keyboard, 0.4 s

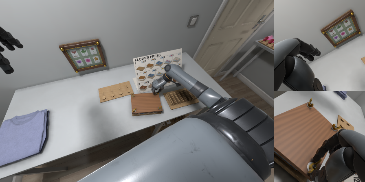R 155 674 460, 1 100 0, -98 1 -21, 8, tips 17 29 124, 25 64 125, 6 44 75, -13 40 66. L -353 180 246, 0 100 0, 47 0 -88, 96, tips 17 13 122, 29 -106 123, 6 -107 125, -18 -107 121. Base. Head -28 55. Camera 758, 0 82 57, 100 0 0

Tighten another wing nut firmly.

R> e15 x1
